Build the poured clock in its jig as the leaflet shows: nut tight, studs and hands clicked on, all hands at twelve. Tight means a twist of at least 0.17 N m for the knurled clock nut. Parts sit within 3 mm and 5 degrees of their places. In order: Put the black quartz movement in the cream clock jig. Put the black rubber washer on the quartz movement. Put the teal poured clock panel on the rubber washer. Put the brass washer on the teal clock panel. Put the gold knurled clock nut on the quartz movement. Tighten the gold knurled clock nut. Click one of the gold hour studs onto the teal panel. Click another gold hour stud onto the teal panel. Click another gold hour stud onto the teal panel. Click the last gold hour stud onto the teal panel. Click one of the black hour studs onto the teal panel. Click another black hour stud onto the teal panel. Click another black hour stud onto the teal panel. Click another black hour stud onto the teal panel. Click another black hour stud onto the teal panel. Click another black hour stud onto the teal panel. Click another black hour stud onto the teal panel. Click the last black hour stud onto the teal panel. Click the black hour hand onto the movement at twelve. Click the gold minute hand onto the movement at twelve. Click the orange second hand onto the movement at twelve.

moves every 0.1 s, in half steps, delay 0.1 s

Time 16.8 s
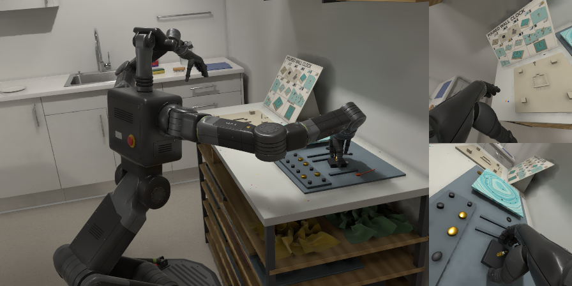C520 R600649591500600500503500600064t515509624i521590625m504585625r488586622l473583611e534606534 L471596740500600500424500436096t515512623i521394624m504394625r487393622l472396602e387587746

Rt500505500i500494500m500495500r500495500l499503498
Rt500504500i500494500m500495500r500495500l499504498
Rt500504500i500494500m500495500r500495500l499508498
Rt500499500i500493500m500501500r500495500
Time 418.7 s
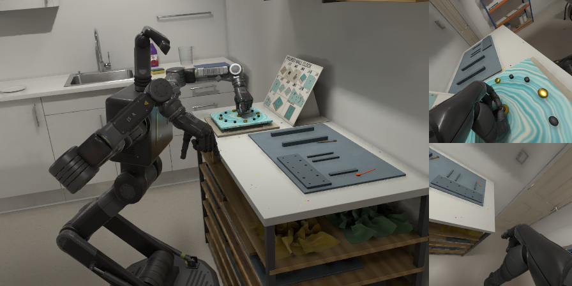C520 R482610525500600501598500479065t515491624i515599626m507544574r490540566l479539560e403598488 L521645731491600497464500593002t517466606i518443608m507455563r490457556l478458551e444598760

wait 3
L502502499
L502498499
L502496499
hold
L502496499
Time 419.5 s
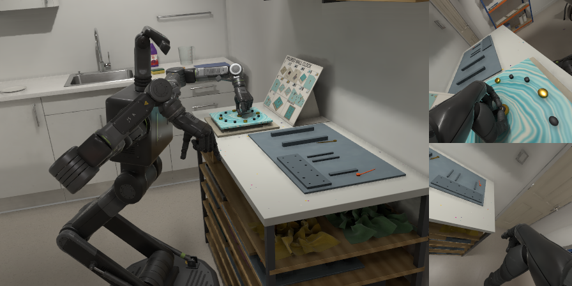C520 R483610525500600501598500478065t515491624i515599626m507544574r490540566l479539560e403598488 L521645731491600497464499593002t517466607i518443609m507455563r490457556l478458551e444598760

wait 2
L501498497t501497498i501503498
L501500497t500500499i500499500
Lt500501500
L501496497t500502500i500498500
L500480500t500503501i499497500e503508501
L500462500t500505500i499493500m500501503r500501502l500501501
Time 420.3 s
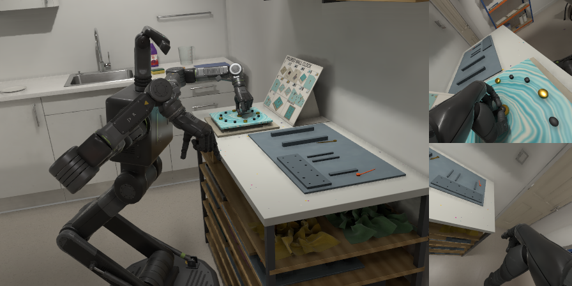C520 R483610525500600501598500479065t515491624i515599626m507544574r490540566l479539560e403598488 L521644731491600497464499593004t517468606i518442609m507455563r490457556l478458551e444598760

L502454499t500506501i499492499m500500506r500502504l500502504
L501458497t500503499m500501507r500501503l500501503
L502472499t500501500m499500506r500501507l501501506
Lm499500505r500501505
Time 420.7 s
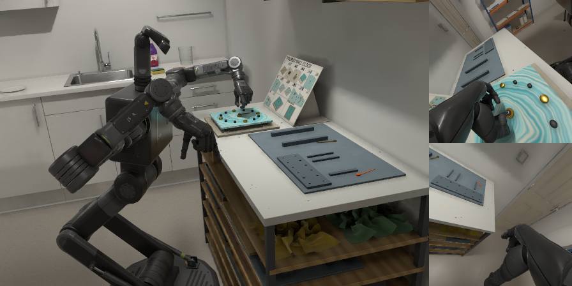C520 R483610525500600501598500479065t515491624i515599626m507544574r490540566l479539560e403598488 L521635731491600497464499593013t517473606i517434608m507456570r490459561l478460555e445599760

Lr500501505
Lm500500502l500500502
B500500499
Lm500500501 B503495489
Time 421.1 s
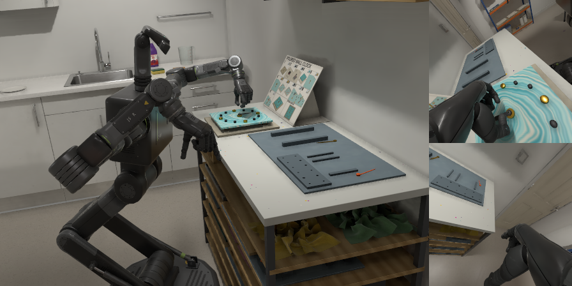C520 R483610525500600501598500478065t515491624i515599626m507544574r490540566l479539560e403598488 L521635731491600497464499593013t517473607i517433608m506456573r490460565l479461559e445599760

B507488472
B511481456
L502496489501500502500 B514476446
B514475445
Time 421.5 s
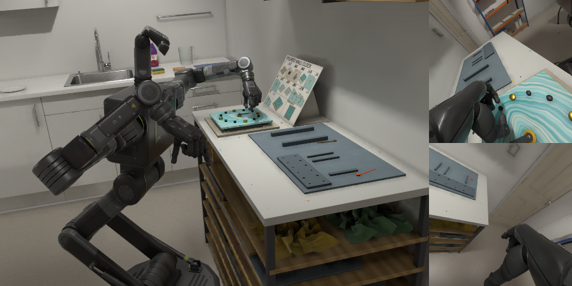C520 R474609513500600500595500469065t515491624i515599626m507544574r490540566l479539560e394598485 L533635715491600498473500596013t517473607i517433608m506456574r490460566l479461559e457599752

B512479453
L499500506 B508486467
B504493484
B504495486
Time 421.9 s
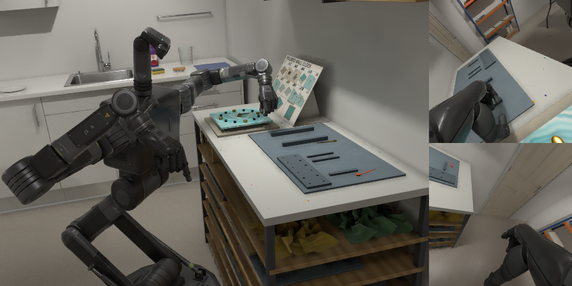C520 R463610497500600501591500457065t515491624i515599626m507544574r490540566l479539560e377598479 L546635689490600500485499599013t517473607i517433608m506456574r490460566l479461559e477599736

B509491474
B515485456
B519480445
B519478443
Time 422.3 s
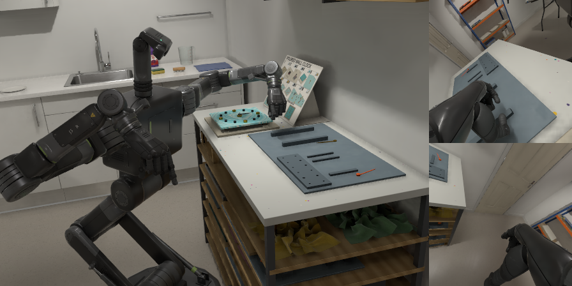C520 R454609489500600500586500449065t515491624i515599626m507544574r490540566l479539560e369598478 L555635673490600500495500600013t517473607i517433608m506456574r490460566l479461559e488599726

B517481450
B512487465
B506494483
hold
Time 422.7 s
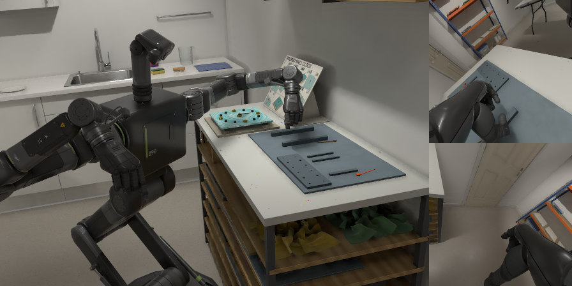C520 R440610474500600501579500438065t515491624i515599626m507544574r490540566l479539560e353598477 L564635643490599502508499600013t517473607i517433608m506456574r490460566l479461559e507599704

hold
hold
hold
hold
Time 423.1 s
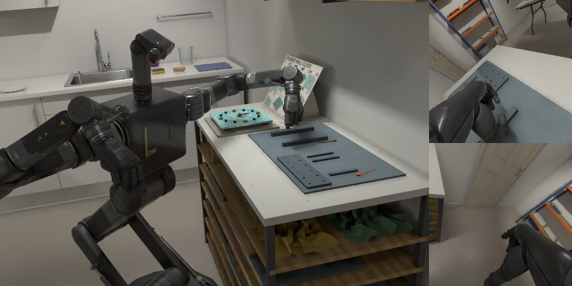C520 R440609476500600500579500438065t515491624i515599626m507544574r490540566l479539560e352598477 L564635645490600501508500600013t517473607i517433608m506456574r490460566l479461559e508599703

L503498498500494500500t500499500
L507498500500486500500t500496498i500504498m500500499r500500499l500500499
L513498501500476500500t500498500i500502500m500500501r500500501l500501500
L517498501499470498500t500497499i500503499m500500499r499500500
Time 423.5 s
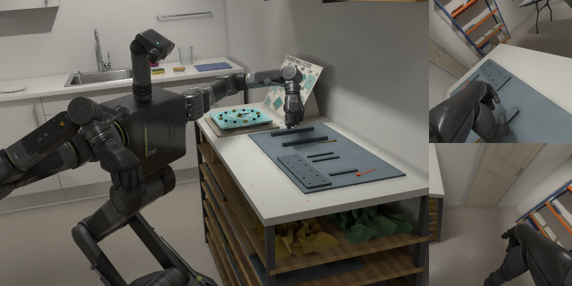C520 R440610476500600501579500438065t515491624i515599626m507544574r490540566l479539560e352598477 L565635645490599501501499600010t517471606i518435607m506456574r490460565l479461559e507599704

L519500500499466498500t501493498i501506498m500500497r500500498l501500498
L519500500499464498500t500501500i500501500m500499500r499500500l501500500
L519498500499462498500t501497499i501504499m500500499r500500499l500499499
L519498500501462497500t500504502i500497502m500500502r500500502l500500502
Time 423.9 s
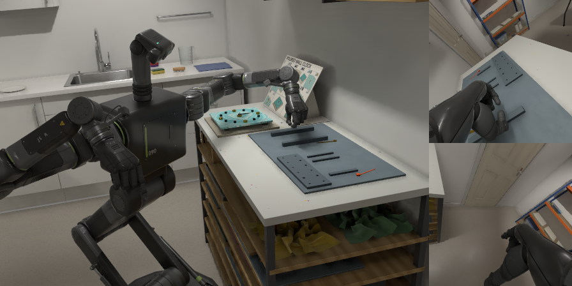C520 R440610476500600501579500438065t515491624i515599626m507544574r490540566l479539560e352598477 L569635645491600497476500597005t518468605i518438606m506456572r490460565l479461558e504599705

L520498501502460499500m500500502l500500501
L520498501499462498500i499497501m500500502r500500501
L519500500499462498500
L519500500501462497500t500501500
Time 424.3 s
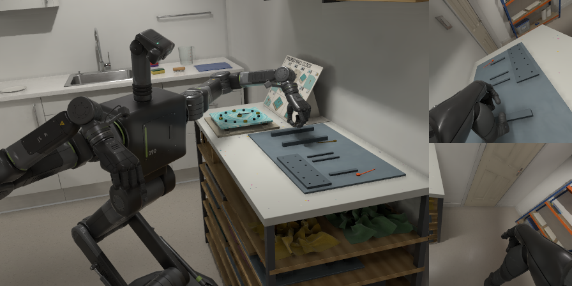C520 R440610476500600501579500438065t515491624i515599626m507544574r490540566l479539560e352598477 L573635645493600495449501586009t518470607i518436608m506456574r490460566l479461560e501598707

L521498499501462497500e492500503
L521498499501462497500
L519498500500462500500
L520500501500462500500
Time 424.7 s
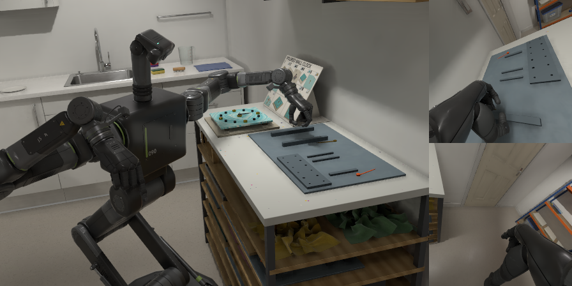C520 R440610476500600501579500438065t515491624i515599626m507544574r490540566l479539560e352598477 L578635645496600494427502569010t518471607i518436607m506456574r490460566l479461560e499597707

L519500500501462497500
L519498500501462497500
L521498499501462497500
L521498499502462499500
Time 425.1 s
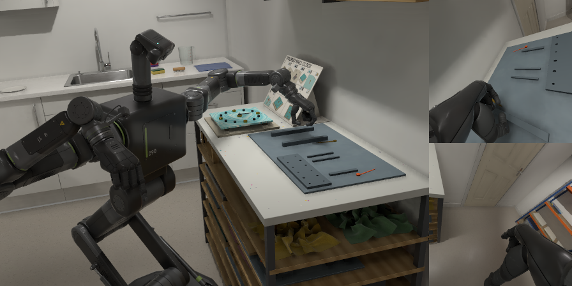C520 R440610476500600501579500438065t515491624i515599626m507544574r490540566l479539560e352598477 L582635646499600493411502546010t518471607i518436607m506456574r490460566l479461560e498595707

L519500500502462499500
L521498499502462499500
L521500499502462499500
L521500499502462499500
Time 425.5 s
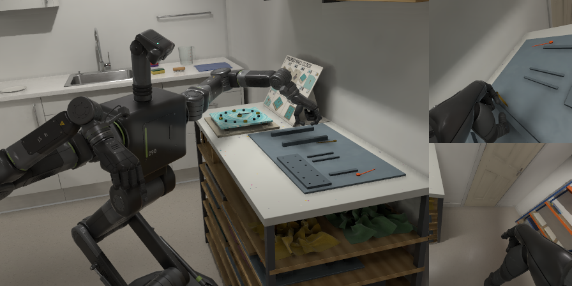C520 R440610476500600501579500438065t515491624i515599626m507544574r490540566l479539560e352598477 L586635646502600494402503520010t518471607i518436607m506456574r490460566l479461560e502594706

L521498499502462499500
L519498500502462499500
L519500500502462499500
L521500499502462499500
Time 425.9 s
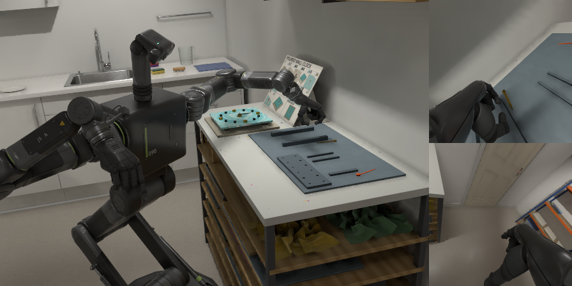C520 R440610476500600501579500438065t515491624i515599626m507544574r490540566l479539560e352598477 L590635646504600495400503492010t518471607i518436607m506456574r490460566l479461560e507595703

L521498499502462499500
L519498500502464499500
L519500500502462499500
L521500499503462501500
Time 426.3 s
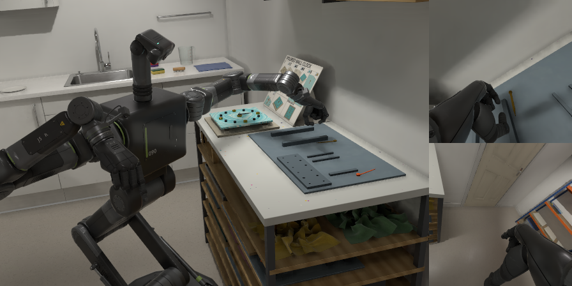C520 R440610476500600501579500438065t515491624i515599626m507544574r490540566l479539560e352598477 L594635647506600497407504465010t518471607i518436607m506456574r490460566l479461560e515597699

L521500499503462501500
L521500499503462501500
L519500500502462499500
L519500500502464499500
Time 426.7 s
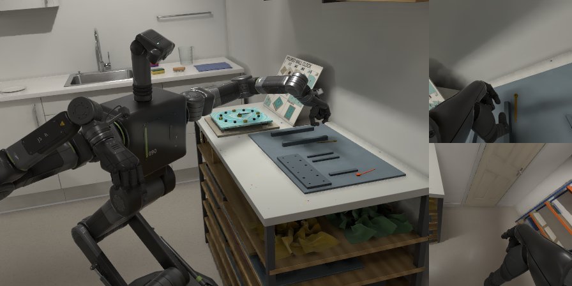C520 R440610476500600501579500438065t515491624i515599626m507544574r490540566l479539560e352598477 L599635647506600500420505440010t518471607i518436607m506456574r490460566l479461560e524600692

L521502499503462501500e539512461
L521502499503462501500e538508459
L521502499503462501500
L519504500503462501500
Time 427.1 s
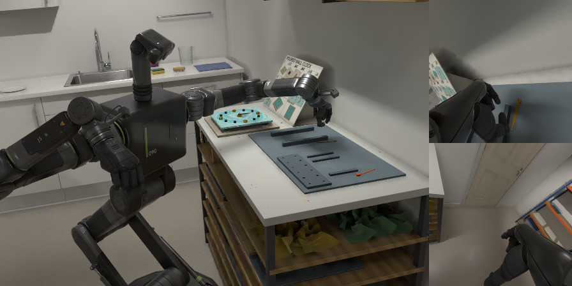C520 R440610476500600501579500438065t515491624i515599626m507544574r490540566l479539560e352598477 L603636647505600503440505420010t518471607i518436607m506456574r490460566l479461560e532603684

L520506501503462501500
L520510501501464502500
L519512500501464502500e524490460
L519514500502462499500e527476457
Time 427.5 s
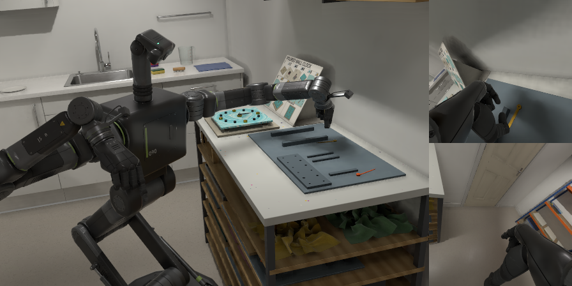C520 R440610476500600501579500438065t515491624i515599626m507544574r490540566l479539560e352598477 L607638647503600505464505407010t518471607i518436607m506456574r490460566l479461560e538605675

L520516501502462499500e526478455
L520526501503462501500e525486450
L517530501503464501500e522496453
L516532499500468500500e520504454
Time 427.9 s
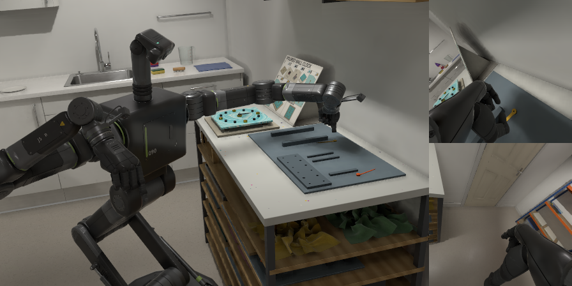C520 R440610475500600501579500438065t515491624i515599626m507544574r490540566l479539560e352598477 L612643647501600507491507401010t518471607i518436607m506456574r490460566l479461560e544601665

L512534500500478500500
L506534501500488500500
L501522502
L498506501
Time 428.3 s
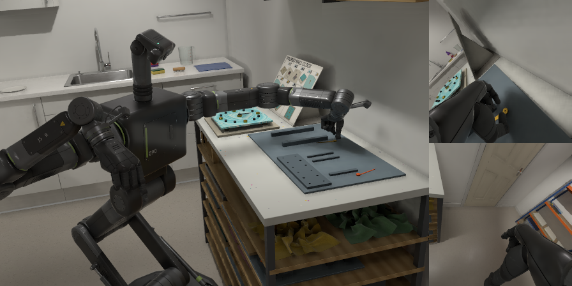C520 R440610475500600501579500438065t515491624i515599626m507544574r490540566l479539560e352598477 L614650648499600507505507400010t518471607i518436607m506456574r490460566l479461560e547603658

hold
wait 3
L498498501
L497498502
hold
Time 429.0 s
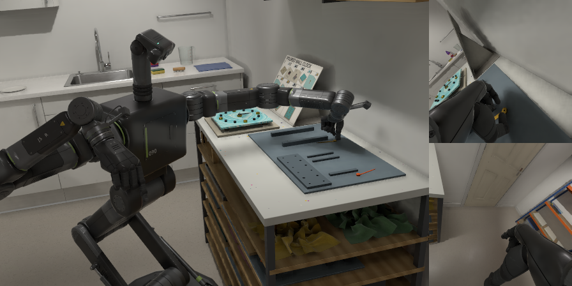C520 R440610475500600501579500438065t515491624i515599626m507544574r490540566l479539560e352598477 L614651648500600507505507400010t518471607i518436607m506456574r490460566l479461560e547603658

hold
hold
L498512501
L497524502500502500500
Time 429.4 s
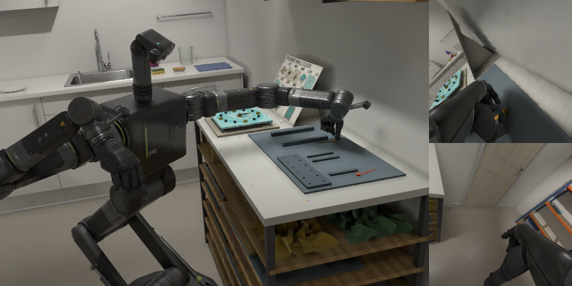C520 R440610475500600501579500438065t515491624i515599626m507544574r490540566l479539560e352598477 L613651648500600507505507400010t518471607i518436607m506456574r490460566l479461560e547603658

L497524502
L498514501
L500506500
hold
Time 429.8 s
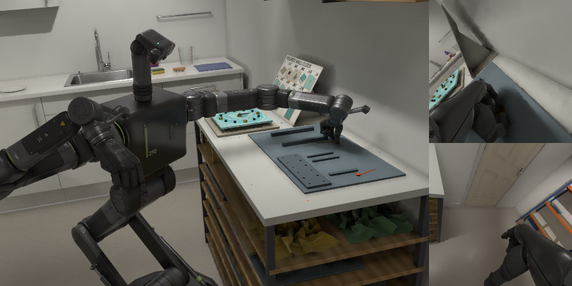C520 R440610475500600501579500438065t515491624i515599626m507544574r490540566l479539560e352598477 L613655648500600507504507400010t518471606i518436607m506456574r490460566l479461560e546605659

hold
hold
L498502501t500495500i501505500
hold
hold
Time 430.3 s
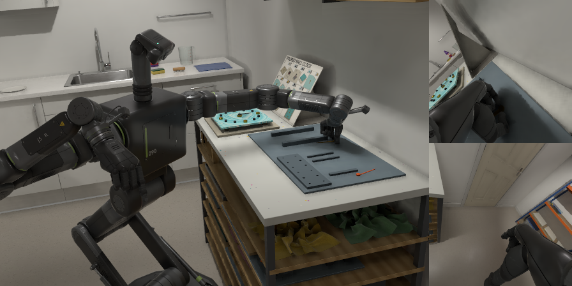C520 R440610475500600501579500438065t515491624i515599626m507544574r490540566l479539560e352598477 L613655648500600507504507400007t518469606i518438608m506456574r490460566l479461560e546605659

Li500505500
Lt500498501
Lt500500501i499500500
Lt500500499i500501499m500500499r500500499
Lt500498499i500503498m500500497r500500497l500500498
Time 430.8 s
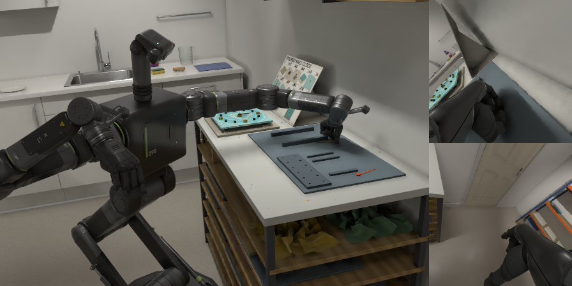C520 R440610475500600501579500438065t515491624i515599626m507544574r490540566l479539560e352598477 L613655648500600507504507400002t518467606i518442608m506457574r490460566l479461560e546605659

Li501503498l501500497
Lt500497500i500504499m500500497r500500497
Lt500497499m500500497r500500497l501499497
Lm500500497
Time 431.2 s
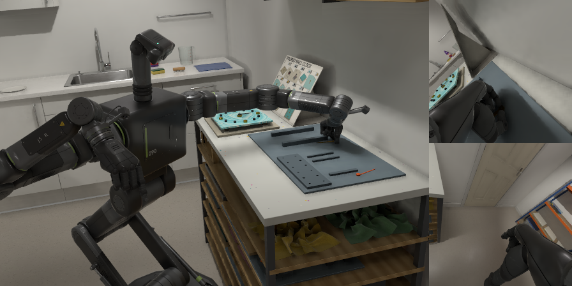C520 R440610475500600501579500438065t515491624i515599626m507544574r490540566l479539560e352598477 L613655648500600507504507400002t518466606i518442607m506456571r490460563l479461557e546605659

L501500502i501503499m500500497r500499498
L501498502l500499499
L499492503
L499486503
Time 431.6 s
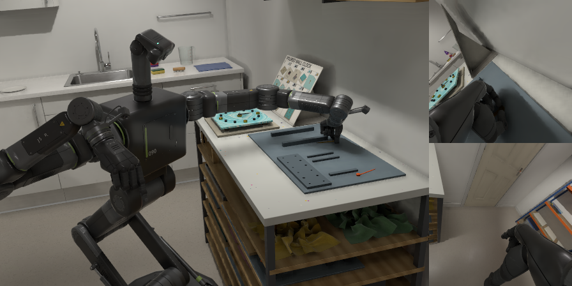C520 R440610475500600501579500438065t515491624i515599626m507544574r490540566l479539560e352598477 L613655648500600507504507400002t518466606i519442608m506456568r490459561l479460555e546605659

L500480500t500496498i500505498m500500499r500499499l500500499
L499478498t500498499i500503499r500499498
L496474498500504500500r500499499
L493464500500508500500
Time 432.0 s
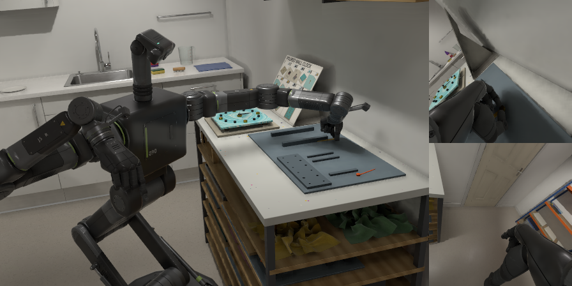C520 R440610475500600501579500438065t515491624i515599626m507544574r490540566l479539560e352598477 L613652648500600507504507400001t518466606i518442608m506456567r490458560l478459554e546604659

L488456500500516500500
L483450499500526500500
L476454496500534500500e478478547
L473462496500536500500
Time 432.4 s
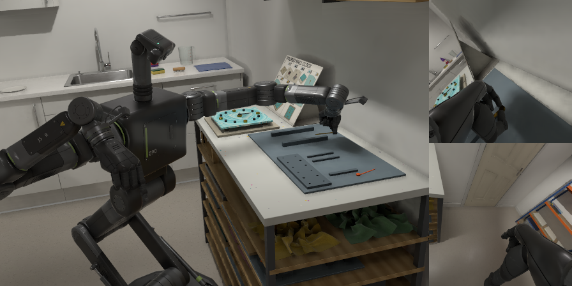C520 R440610475500600501579500438065t515491624i515599626m507544574r490540566l479539560e352598477 L611644648501600507492507401001t518466606i518442608m506456567r490458559l478459554e544601664

L473472496500536500500
L475478497500536500500
L475484497500538500500
L476488496500538500500
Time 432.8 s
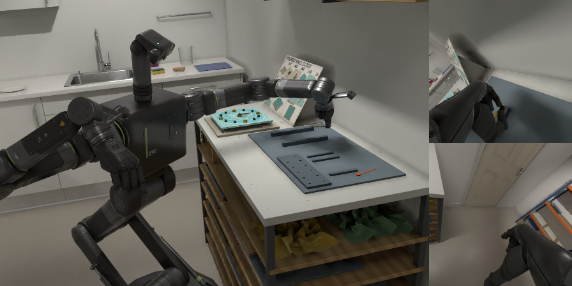C520 R440610475500600501579500438065t515491624i515599626m507544574r490540566l479539560e352598477 L606637647503600507466507406001t518466606i518442608m506456567r490458559l478459554e539599674

L475490497500536500500
L475492497498536501500
L476494496498536501500
L476496496500536500500
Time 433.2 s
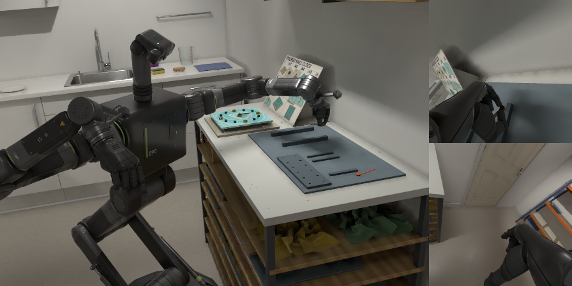C520 R440610476500600501579500438065t515491624i515599626m507544574r490540566l479539560e352598477 L601636647505600506442507419001t518466606i518442608m506456567r490458559l478459554e533599683

L476496496500536500500
L476496496500538500500
L476498496500538500500
L475498497500536500500
